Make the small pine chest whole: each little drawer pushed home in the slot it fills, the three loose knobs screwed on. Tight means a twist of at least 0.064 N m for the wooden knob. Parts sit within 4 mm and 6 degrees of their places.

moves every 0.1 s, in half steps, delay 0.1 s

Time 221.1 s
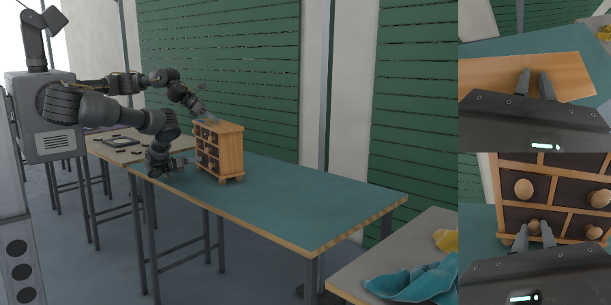C516 R463624668589500546545475414025e439568594 L486580664577563510513500401020e383540695

R504500500600498552500
R506502502600500552500
R505502503601500553500
R505502503600500552500
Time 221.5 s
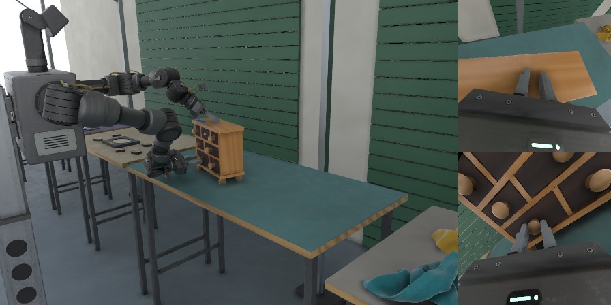C516 R463624667589500546539552424025e440568594 L486580664577563510513500401020e383540695

R506502502601498550500e492512502
R506502502601498550500
R506500502600500552500
R506500502593500548500
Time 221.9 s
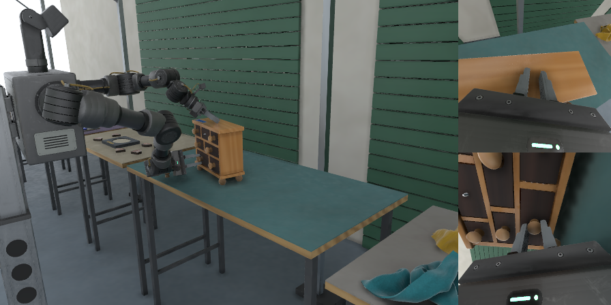C516 R463624668589500546510597480025e439571594 L486580664577563510513500401020e383540695

R506502502560500529500
R506502502526500512500
hold
hold
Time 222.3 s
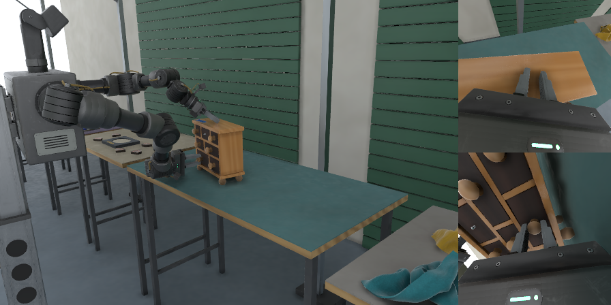C516 R463624668589500546491598516025e437573594 L486580664577563510513500401020e383540695

R506502502488500492510
R506502502474500485500
R506500502444500469500
R506500502415500455500
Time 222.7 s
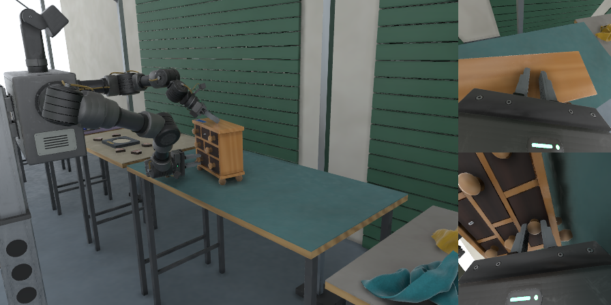C516 R463624668589500547497600505032e437573594 L486580664577563510513500401020e383540695

R502502501400500448500
R500502500399500447500
R502502501399500447500
R502502501399502447500
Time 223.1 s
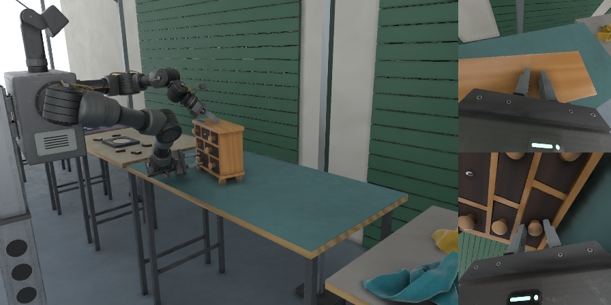C516 R464623668588499547531576443035e439569594 L486580664577563510513500401020e383540695

R502502501399502447500
R502502501399500450500
R502502501399500450500
R502502501400500448500
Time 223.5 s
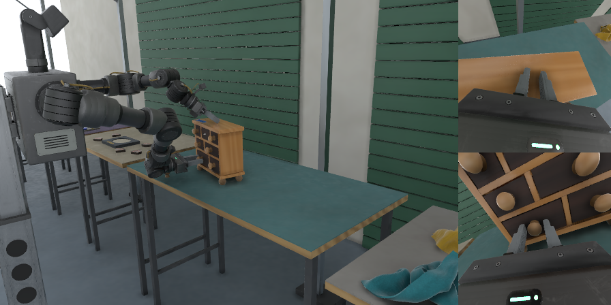C516 R464623668589500547547497412035e440568594 L486580664577563510513500401020e383540695

R502504501399500447500
R502504501400502448500
R500502500400502448500
R500502500402500449500e495502504
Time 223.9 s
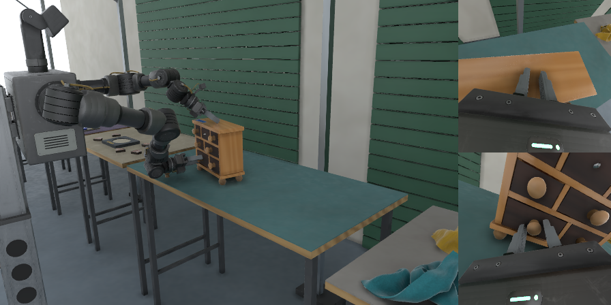C516 R464624668589499546534433434035e438568595 L486580664577563510513500401020e383540695

R502502501399500450500
R504502500409500453465
R502502501448500474500
R502502501500500500500
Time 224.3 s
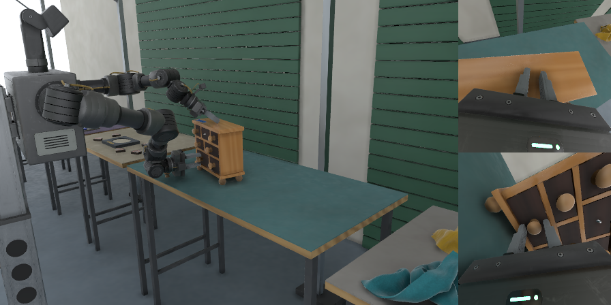C516 R463624667588500547505401491033e437569596 L486580663577563510513500401020e383540695

R502502501549500527500
R502502501582500543500
R504500500598500551500
R503500502601500553500
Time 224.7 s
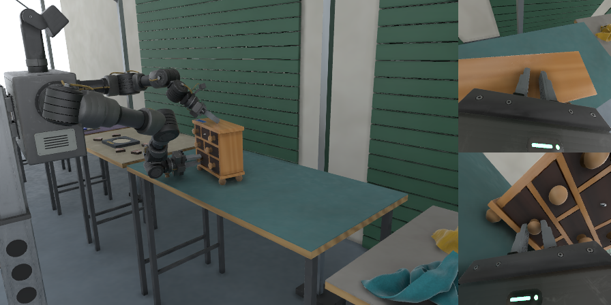C516 R463624667589499546523414455025e438569596 L486580664577563510513500401020e383540695

R503500502600500552500
R503502502600500552500
R504502500600500552500
R504502500600498552500
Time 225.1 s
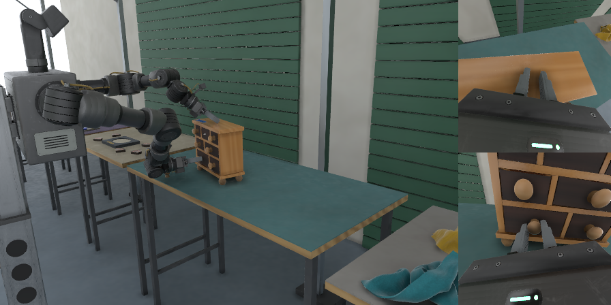C516 R463624668589500546545476414025e439568594 L486580664577563510513500401020e383540695

R504502500600498552500
R503502502598500551500
R505500503600500552500
R505500503600500552500
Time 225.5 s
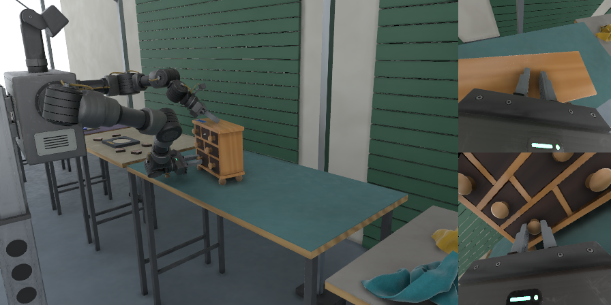C516 R463624668589500546537560429025e440569594 L486580664577563510513500401020e383540695

R506502502600500552500
R506502502601500550500
R506500502601500550500e487520501
R506500502593500548500
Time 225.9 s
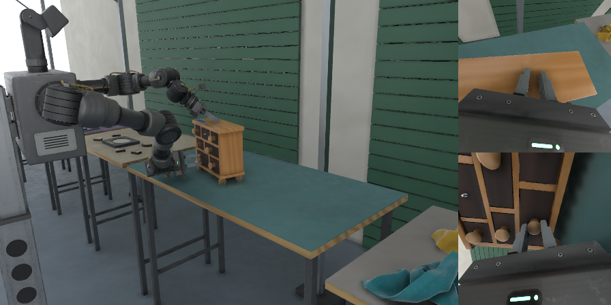C516 R463624668589500546510597480025e439571594 L486580664577563510513500401020e383540695

R506502502560500529500
R506502502526500512500
hold
hold
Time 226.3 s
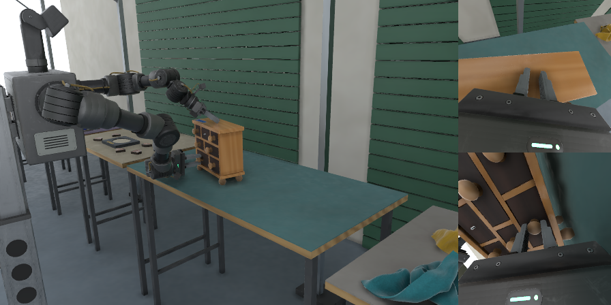C516 R463624668589500546491598516025e437574594 L486580664577563510513500401020e383540695

R506500502488500492510
R506502502472500484500
R504502500444500469500
R502502501417500456500
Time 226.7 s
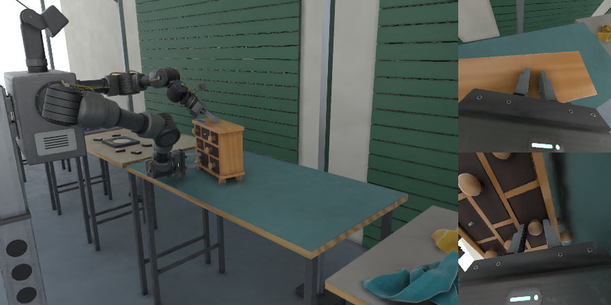C516 R464624668589500546498600504035e437573594 L486580664577563510513500401020e383540695

R501500503402500449500
R502502501399500447500
R502502501399500447500
R502502501400500448500
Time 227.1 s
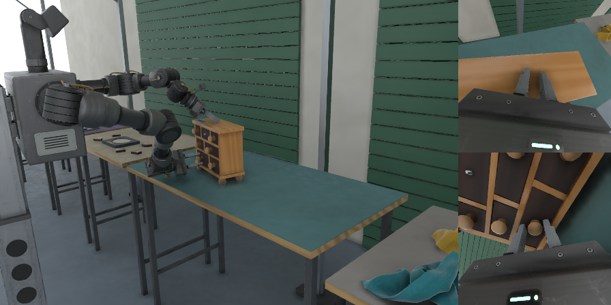C516 R464624668589499546531575442035e439570594 L486580664577563510513500401020e383540695

R500502500399500450500
R500502500401502451500
R502502501400502448500
R502502501400500448500
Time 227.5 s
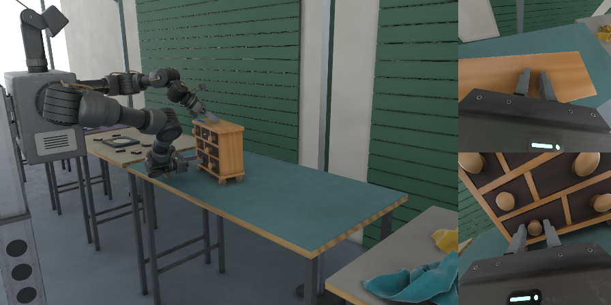C516 R464624668589500546546507412035e440568594 L486580664577563510513500401020e383540695

R502502501399500447500
R502502501400500448500
R502504501400500448500
R502502501401502451500
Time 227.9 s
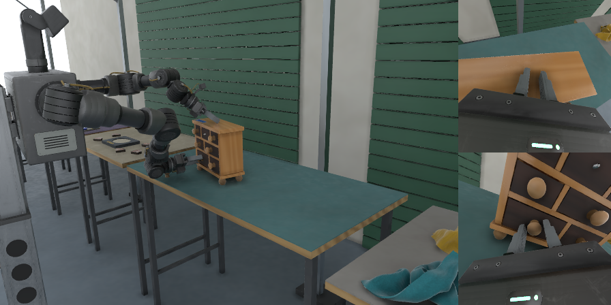C516 R464624668588499547531426440035e438568595 L486580664577563510513500401020e383540695

R502502501399502450500e491504506
R503502499407500452465
R503502499449500472500
R502502501500500500500
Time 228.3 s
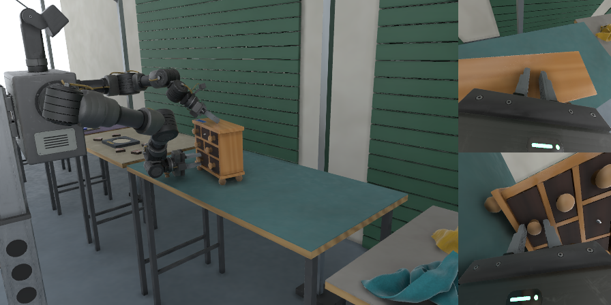C516 R463624667588500547505401491035e437569596 L486580664577563510513500401020e383539695

R502502501549500527500
R502502501582500543500
R503502502596500550500
R503502502601500553500
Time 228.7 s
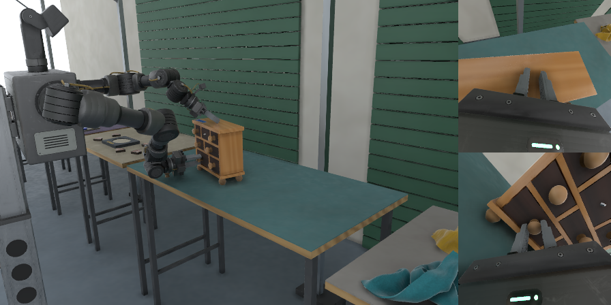C516 R463624667589499546522413456025e437569596 L486580664577563510513500401020e383539695

R503502502601498553500
R503500502600498552500
R503500502600498552500
R504502500601498553500
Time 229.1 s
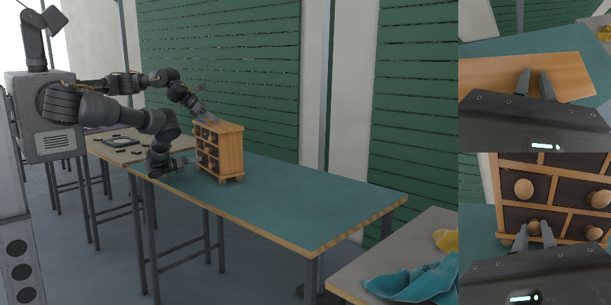C516 R463624668589499546546485412025e439568594 L486580664577563510513500401020e383540695

R504502500600498552500
R505502503600500552500
R505502503600500552500
R505502503600498552500
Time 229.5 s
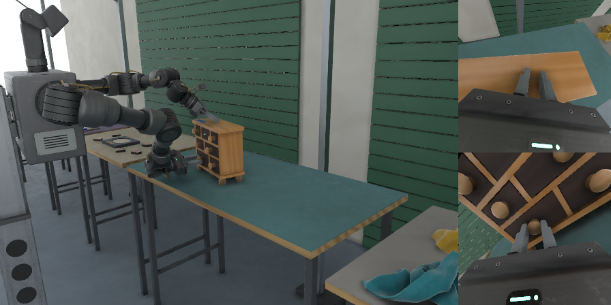C516 R463624668589500546539552424025e440569594 L486580664577563510513500401020e383540695

R506502502598498551500
R506502502600498552500
R506502502601500553500e488524500
R506500502593500548500
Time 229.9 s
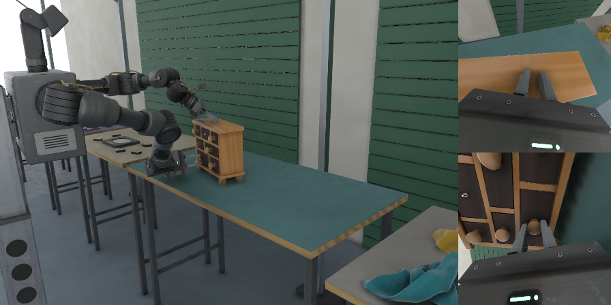C516 R463624667589500546510597480025e439570594 L486580664577563510513500401020e383540695

R506502502562500530500
hold
R506502502504500500500
R506500502
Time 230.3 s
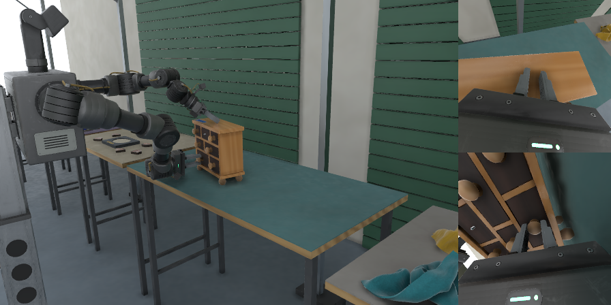C516 R463624668589500546491598516025e437574594 L486580664577563510513500401020e383540695

hold
R506500502493500496510
R506502502483500489500
R506502502460500477500
R503502502429500462500
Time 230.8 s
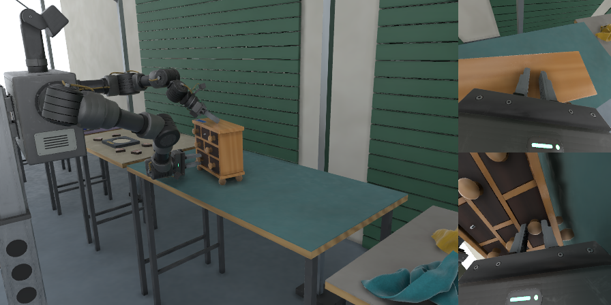C516 R464624668589500546494599512035e437573594 L486580664577563510513500401020e383540695

R501502503408500451500
R499502502400500448500
R500502500399500447500
R502500501400502448500
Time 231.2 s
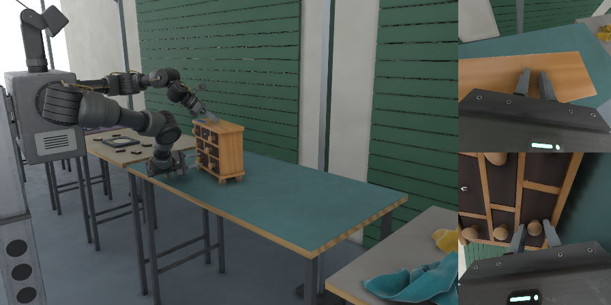C516 R464624668588499547524587457035e439570594 L486580664577563510513500401020e383540695

R502502501400502448500
R502502501399502450500
R502502501399500450500
R502502501401500451500
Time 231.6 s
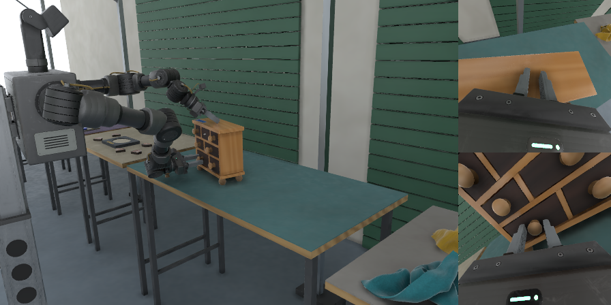C516 R464624668589499546545525414035e440568594 L486580664577563510513500401020e383540695

R502502501400500448500
R503502499400500448500
R502502501400500448500
R502504501400502448500
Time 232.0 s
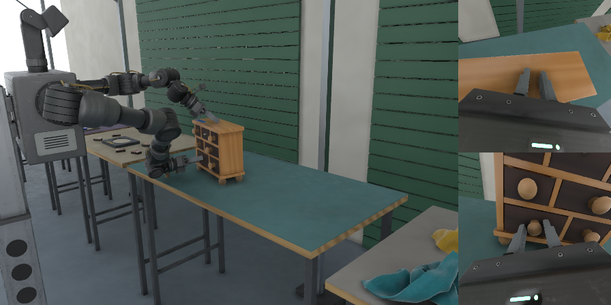C516 R464623668588499547540449424035e439568595 L486580664577563510513500401020e383540695

R500504500399502447500
R500502500400500448500
R502500501428500463465
R503500502474500488500
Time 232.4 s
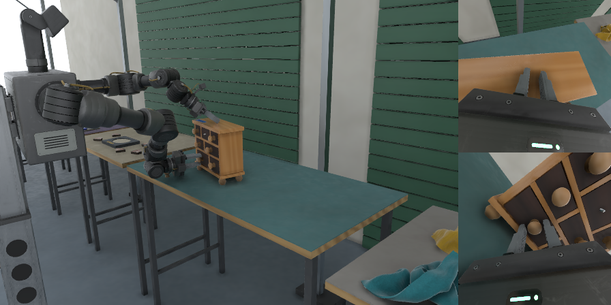C516 R463624667588499547511403478035e436569597 L486580664577563510513500401020e383540695

R502502501526502515500
R502502501567500536500
R503502502590500548500
R504502500600500552500
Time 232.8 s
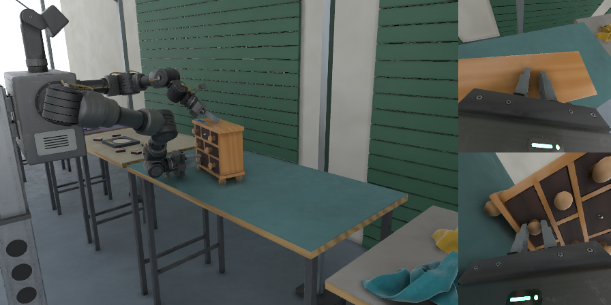C516 R463624668589499546514405471026e436569596 L486580664577563510513500401020e383540695

R504502500601500553500
R503502502600498552500
R503502502600498552500
R503502502600498552500
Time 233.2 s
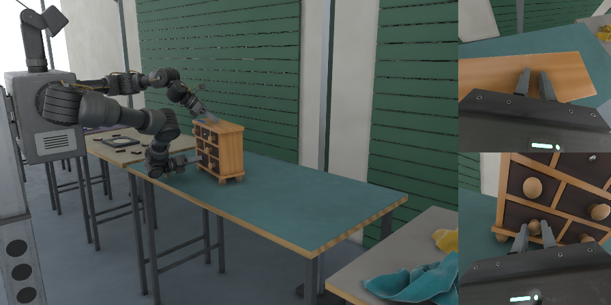C516 R464624668589499546541457420025e439568595 L486580664577563510513500401020e383540695

R503502502600498552500
R503502502601498553500
R505502503600498552500
R505502503600498552500
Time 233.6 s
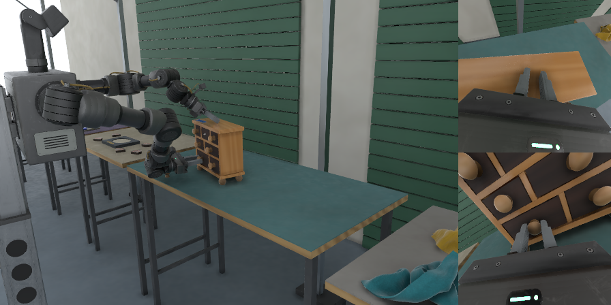C516 R464624667589499546543534417025e440569594 L486580664577563510513500401020e383540695

R505502503600498552500e493514500
R505502503600498552500
R505500503601498550500
R505500503601500550500
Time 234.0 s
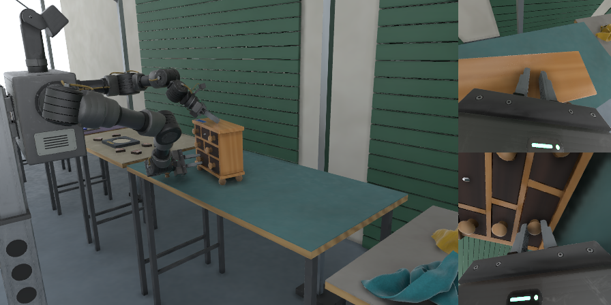C516 R464624668589500546519591463025e439571594 L486580664577563510513500401020e383540695

R506500502579500539500
R506502502542500520500
hold
hold
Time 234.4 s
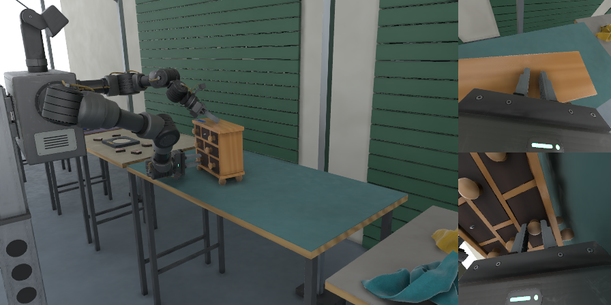C516 R464624668589500546492598515025e437574594 L486580664577563510513500401020e383540695

R506502502488500492510
R506502502472500484500
R506500502444500469500
R503500502417500456500
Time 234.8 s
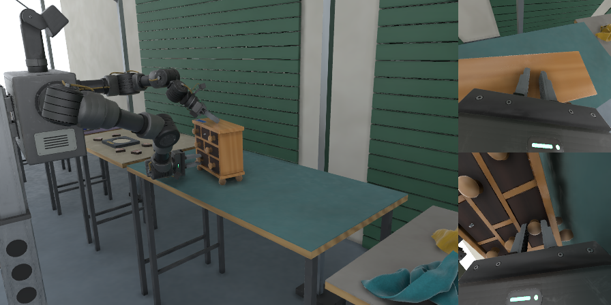C516 R464624668589500546496600508032e437573594 L486580664577563510513500401020e383540695

R500502500402500449500
R500502500399500447500
R502502501400500448500
R502502501400502448500
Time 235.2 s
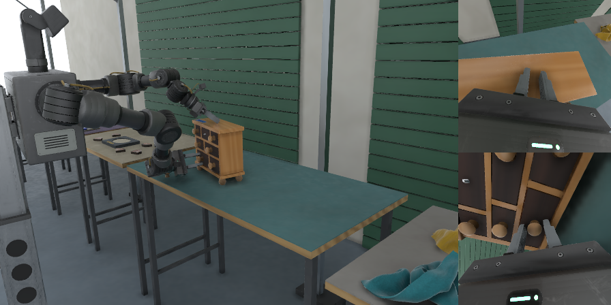C516 R464624668588499547531575442035e439569594 L486580664577563510513500401020e383540695

R502502501400502448500
R502502501400500448500
R502502501401500451500
R502502501399502450500
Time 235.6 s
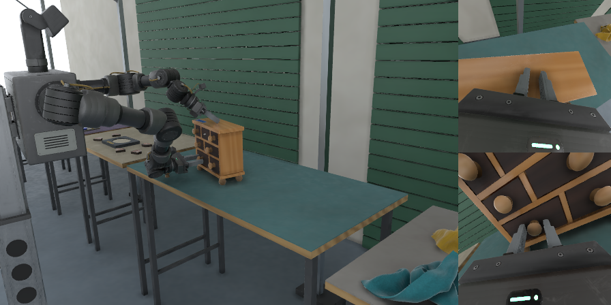C516 R464624668588499547546516413035e440568594 L486580664577563510513500401020e383540695

R502502501400502448500
R502502501399500447500
R500504500400500448500
R500502500402500449500
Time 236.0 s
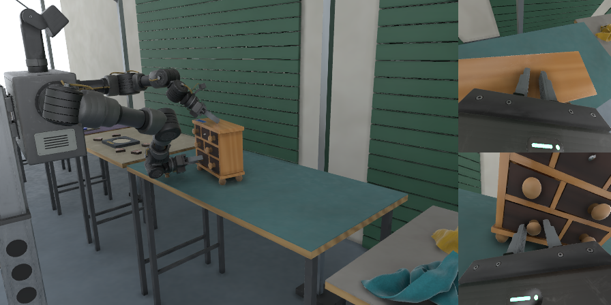C516 R464624668589499546537441429035e439568595 L486580664577563510513500401020e383540695

R502502501402500449500
R503502502407502452465e491504506
R502502501448502474500
R502502501499500502500
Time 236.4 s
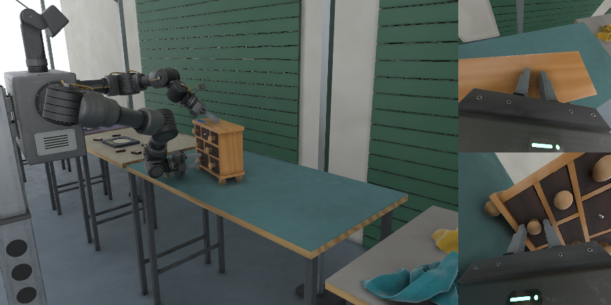C516 R464624668588499547507401485035e436569597 L486580664577563510513500401020e383540695

R503502499549500527500
R504502500582500543500
R503502502598500551500
R503502502601500553500
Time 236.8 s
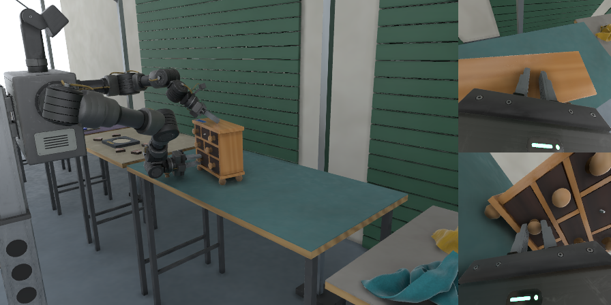C516 R464624668589499546519409463026e438569595 L486580664577563510513500401020e383540695

R503500502601500553500
R503500502601498553500
R503502502600498552500
R504502500598498551500
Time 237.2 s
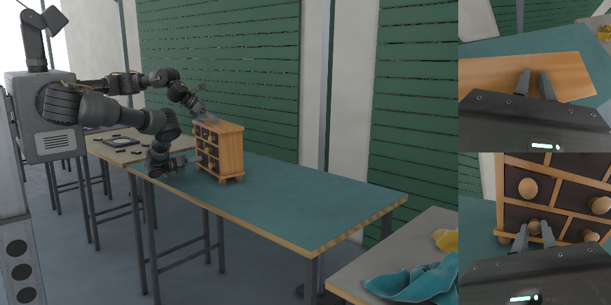C516 R463624668589500546543467416025e439568594 L486580664577563510513500401020e383540695

R504502500600498552500
R505502503601500553500
R505502503601500553500
R505502503600500552500
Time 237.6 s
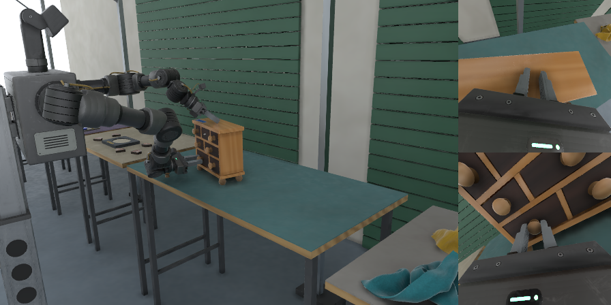C516 R464624668589500546542543420025e440569594 L486580664577563510513500401020e383540695

R506502502601498553500
R506502502602498552500
R506502502600500552500
R506502502595500552500
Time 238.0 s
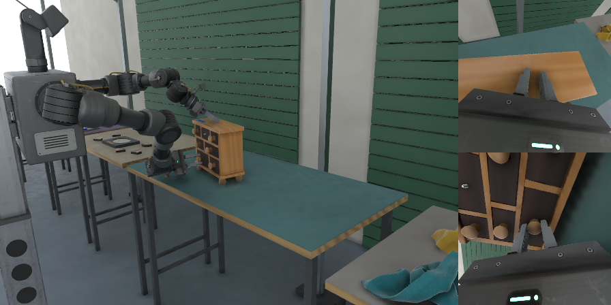C516 R464624668588499547516594470026e439570594 L486580664577563510513500401020e383540695

R504502500564500534500
R503502502
R502502504508500505500
hold
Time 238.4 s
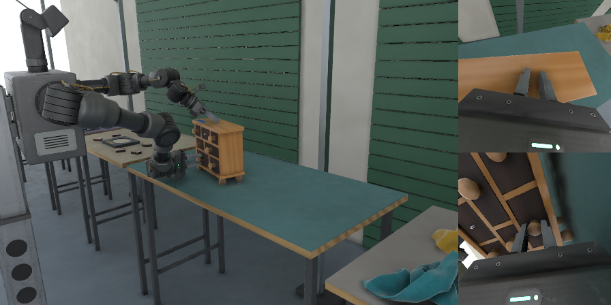C516 R464624668588499547493599514026e437573594 L486580664577563510513500401020e383540695

R503502502
R503502502502500501517
hold
hold
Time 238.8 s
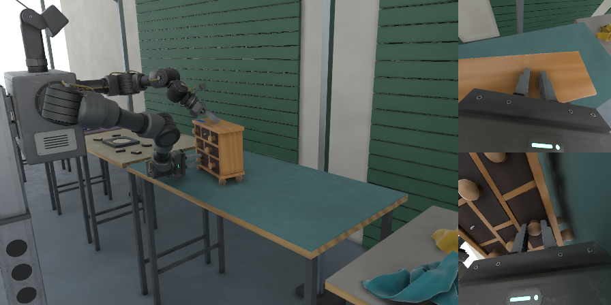C516 R464624668589499547493599515026e437573594 L486580664577563510513500401020e383540695

hold
R495504497 L501512503
R480502490e502482508 L501506503
R464500482497500501500e504470512 L502490501
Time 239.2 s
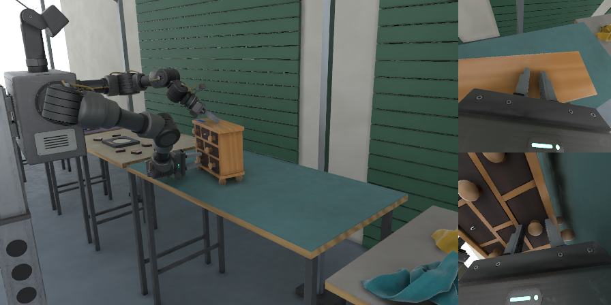C516 R464624667589500547492598516043e437573594 L486580664577563510513500401020e383539695

R452498474494498501500e505468510 L500470500
R455496471487492501500e516464501 L498456499
R466494471473486502500e536458485 L493458500
R482488469458478502500e557448463 L484472499500498504500
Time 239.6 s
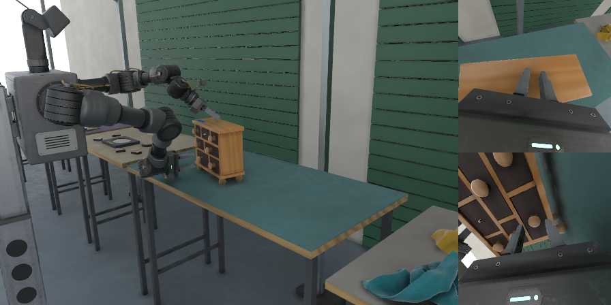C516 R455624663587502549491599511043e439566596 L486575664576564510513500401020e384536695

R488484464445470500500e575440443 L473486502499496509500
R493478452438462496500e581432426 L457496501500492514500
R497472446438458493500 L436504499499488521500e497462498
R501466439438454489497 L422510495497484527500e498444492
